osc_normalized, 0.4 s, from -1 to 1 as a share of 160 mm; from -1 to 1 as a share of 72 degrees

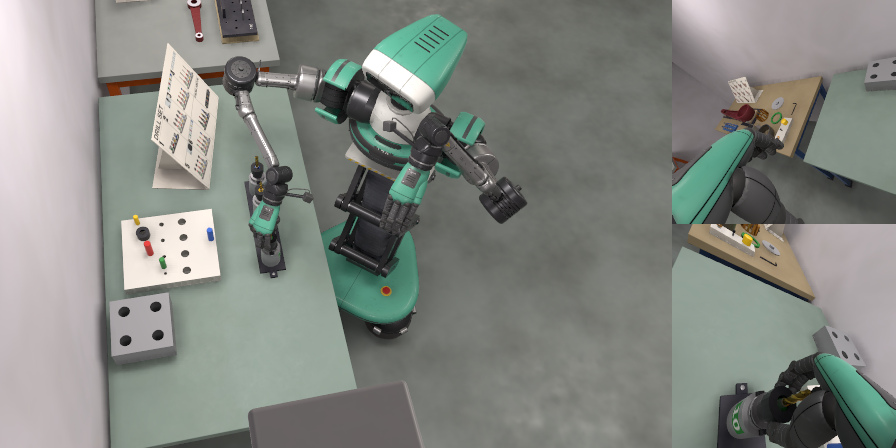R 471 -192 135, 0 0 -100, 100 9 0, 32, tips 15 21 124, 25 70 125, 6 67 124, -10 41 63, -21 39 56. L 437 153 539, 0 0 -100, -100 0 0, 96, tips 15 12 123, 21 -106 124, 4 -106 125, -13 -107 122, -28 -104 102. Base. Camera 1299 337 1834, -49 -19 -85, -47 88 8

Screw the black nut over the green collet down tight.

[-0.004, 0.001, -0.009, -0.001, -0.002, -0.260, 0.64, 0.004, -0.005, 0.002, -0.001, -0.001, 0.001, 0.001, 0.001, 0.001, 0.001, 0.003, -0.017, -0.001, 0.007, -0.017, 0.000, 0.000, 0.000, 0.000, 0.000, 0.000, -1.00, 0.000, 0.000, 0.000, 0.000, 0.000, 0.000, 0.000, 0.000, 0.000, 0.000, 0.000, 0.000, 0.000, 0.000, 0.000, 0.000, 0.000, 0.000]
